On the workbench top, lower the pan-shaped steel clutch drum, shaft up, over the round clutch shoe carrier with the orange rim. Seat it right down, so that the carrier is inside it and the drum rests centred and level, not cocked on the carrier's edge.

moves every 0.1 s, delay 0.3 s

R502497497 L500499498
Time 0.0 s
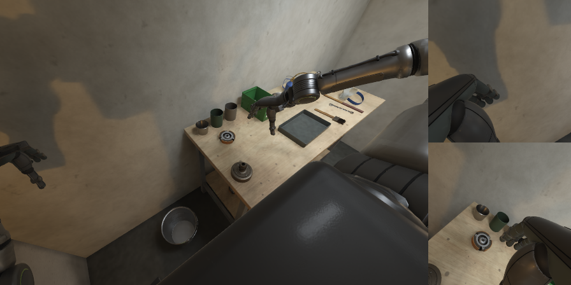C547 R553623392500600500442500581114t518487647i525624648m505625649r485625645l467623622e634524336 L348623330500600500558500419114t518513647i525376648m505376649r485375645l467377622e380624246

hold
Ri501500500r500488501l500497501
Ri502500500m502500500r500451492l502474508
Ri503500500r502430465l507437495
Rm502500500r503441437l509429462
Rr502473445l506454446
Rm501500500r501495470l501487457
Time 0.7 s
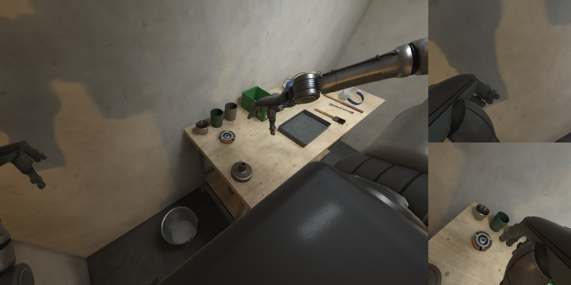C547 R553623392500600500442500581114t518487647i527624649m506625649r485590642l468606629e634524336 L348623330500600500558500419114t518513647i525376648m505376649r485375645l467377622e380624246

Rl500500484
Ri500499500l500502493
R501500496501501500500t500503501i500494501m500496500l501501496
R499504493501502500500t500507501i500491501m500493500
R497508489500503500500t500510501i500489500m500490500
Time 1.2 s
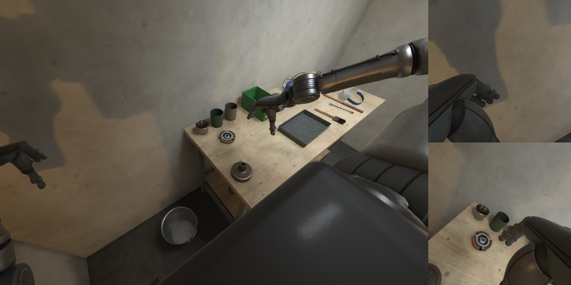C547 R553623392500600500442500581114t518487647i528624648m508625649r488547579l474545575e634524336 L348623330500600500558500419114t518513647i525376648m505376649r485375645l467377622e380624246

R495514485500504500500t500511500i500490500m500489500
R492519483500506500500t500510500i500490500m500489500
R489522481500507500500t500510500i500490500m500489500
R487525480500508500500t500511500i500489500m500490500
R486528478500509500500t500511500i500489500m500489500
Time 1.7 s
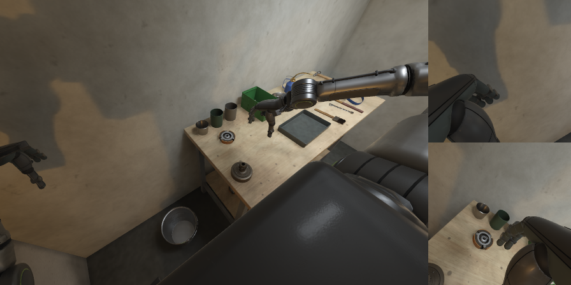C547 R552627389500600500445500583093t518499648i528609649m507612649r488547579l475546571e639539334 L348623330500600500558500419114t518513647i525376648m505376649r485375645l467377622e380624246

R485531477500509500500t500510500i500489500m500489500
R484532475500510500500t500510500i500495500m500489500
R484532475500510500500t500509500i500495500m500495500
R484533475500511500500t500502500m500496500
R484533475500511499500t500503500m500498500
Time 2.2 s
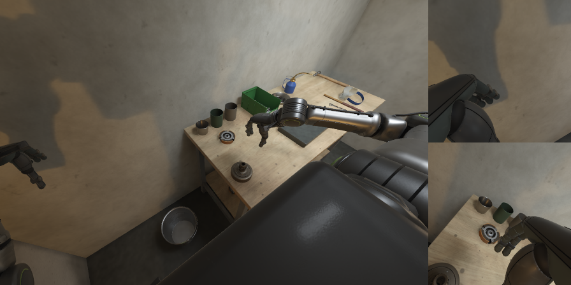C547 R547638382500600500455500589060t518515648i528592649m507595649r488547579l475546571e641578327 L348623330500600500558500419114t518513647i525376648m505376649r485375645l467377622e380624246

R484534474500511499500t500504499i500497499m500496499r500501499
R484534474500510499500t500500499i501500500m500499500r500501500
R485531477500509500500t500501500i500501500
R488525481500508500500
R492517487
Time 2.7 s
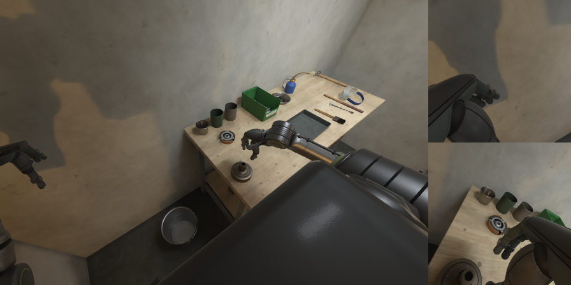C547 R541652372500600500469500595046t518523648i528587649m507588649r488548578l475546571e627616313 L348623330500600500558500419114t518513647i525376648m505376649r485375645l467377622e380624246

hold
R499503496
hold
hold
hold
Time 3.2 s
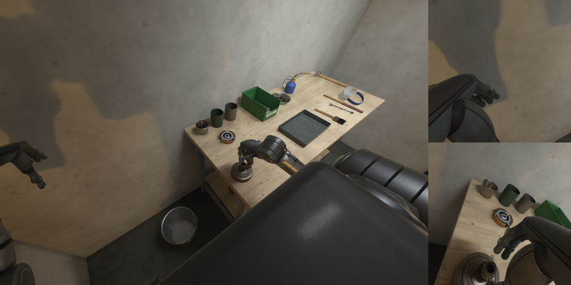C547 R537660367500600500477500597048t518523648i528589649m507588649r488548579l475546571e613636299 L348623330500600500558500419114t518513647i525376648m505376649r485375645l467377622e381624247

hold
hold
R500498498
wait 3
R499508500
R498518502
R498530502
R498535502t500502500i500498500m500498500
R499534500t500505500i500495500m500495500
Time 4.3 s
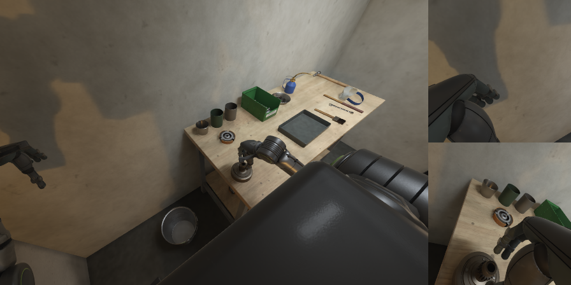C547 R537661366500600500477500597048t518523648i528589649m507588649r488548579l475546571e612636298 L348623330500600500558500419114t518513647i525376648m505376649r485375645l467377622e381624247

R499528499t500508500i500492500m500492500
R500517499t500510500i500490500m500490500
R500508499t500511500i500489500m500489500
R500502499t500502499i500499499m500499499r500500499
Rt501514495i499495498m500496497r500500497l500501498
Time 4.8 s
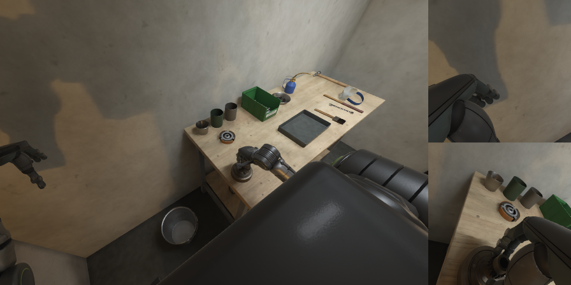C547 R536673367500600500477500597038t518528648i528584649m507584649r488548579l475546571e607642289 L348623330500600500558500419114t518513647i525376648m505376649r485375645l467377622e381624247

Rt503528489i498489495m499490494r500500496l501500497
Rt503533487i498485495m499486494l501501497
Rt503530488i498485495r500500497l501501497
R500498499t503531488i498482495m500484494r500500497l501501497
Rr500500497l500501497
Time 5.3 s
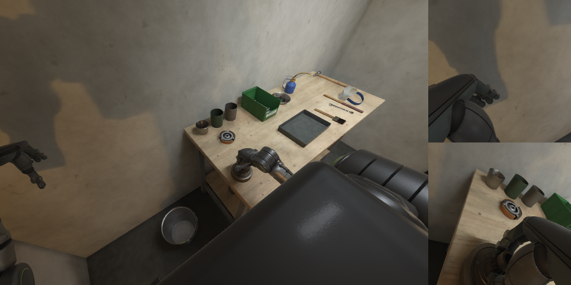C547 R536676367500600500477500597022t519537646i528577648m507577648r488548576l475547569e606643287 L348623330500600500558500419114t518513647i525376648m505376649r485375645l467377622e381624247

Rr500501497l500500497
Rt502531487r500501497l500500497
hold
R500495499r500501497l500501498
R500488499
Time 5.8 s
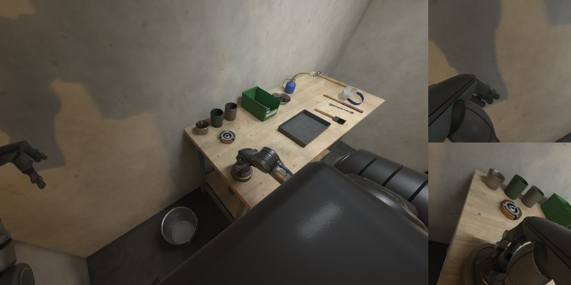C547 R536676367500600500477499597019t519539646i529575648m506576648r488548572l475548564e606643287 L348623330500600500558500419114t518513647i525376648m505376649r485375645l467377622e381624247

R499477501
R498465505i496483494m500483493r499501498l500501499
R496460516
R493461531501500500500
R489470546
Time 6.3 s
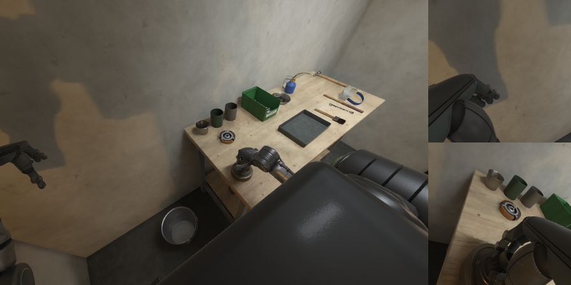C547 R536674368500600500477500597019t518539646i529575649m506576648r489550568l474549561e607642288 L348623330500600500558500419114t518513647i525376648m505376649r485375645l467377622e381624247

R486481555
R485490560501500500500
R485494561
R485495561502500500500
R485496561503500500500
